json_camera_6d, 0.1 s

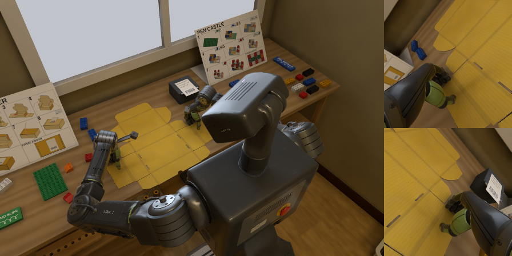R 10 -14 1459, 14 78 60, -66 -38 65, 42, tips 15 19 125, 21 77 126, 4 75 126, -12 75 122, -28 77 109. L -316 147 1309, 8 82 56, 38 50 -78, 41, tips 15 -20 124, 21 -75 126, 4 -75 126, -12 -75 122, -28 -77 109. Base. Camera 1082, 0 -68 -73
{"right": {"position": [0.010, -0.014, 1.459], "rotation": [-0.734, 0.493, -0.467, -0.664, -0.376, 0.646], "gripper": 0.042, "thumb": [0.015, 0.019, 0.125], "index": [0.021, 0.077, 0.126], "middle": [0.004, 0.075, 0.126], "ring": [-0.012, 0.075, 0.122], "little": [-0.028, 0.077, 0.109]}, "left": {"position": [-0.316, 0.147, 1.309], "rotation": [0.922, -0.278, 0.270, 0.378, 0.497, -0.781], "gripper": 0.041, "thumb": [0.015, -0.020, 0.124], "index": [0.021, -0.075, 0.126], "middle": [0.004, -0.075, 0.126], "ring": [-0.012, -0.075, 0.122], "little": [-0.028, -0.077, 0.109]}, "base": [0.000, 0.000, 0.000]}

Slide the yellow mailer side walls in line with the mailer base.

{"right": {"position": [0.024, 0.003, 1.448], "rotation": [-0.733, 0.494, -0.466, -0.661, -0.360, 0.658], "gripper": 0.040, "thumb": [0.015, 0.019, 0.125], "index": [0.021, 0.072, 0.125], "middle": [0.004, 0.075, 0.126], "ring": [-0.012, 0.075, 0.122], "little": [-0.028, 0.077, 0.109]}, "left": {"position": [-0.304, 0.161, 1.297], "rotation": [0.922, -0.282, 0.266, 0.377, 0.493, -0.784], "gripper": 0.040, "thumb": [0.015, -0.020, 0.124], "index": [0.021, -0.072, 0.126], "middle": [0.004, -0.075, 0.125], "ring": [-0.012, -0.075, 0.122], "little": [-0.028, -0.078, 0.109]}, "base": [0.000, 0.000, 0.000]}
